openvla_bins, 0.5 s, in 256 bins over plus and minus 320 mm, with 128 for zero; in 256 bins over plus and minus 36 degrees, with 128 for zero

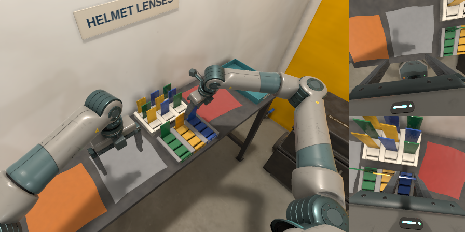R 86 -34 989, -23 41 88, 77 -47 42, 50. L -177 146 716, -1 65 76, 77 -48 42, 128. Base. Camera 829, 1 -65 -76

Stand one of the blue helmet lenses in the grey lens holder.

128 131 132 127 127 127 93 128 128 128 128 128 128 255 128 128 128
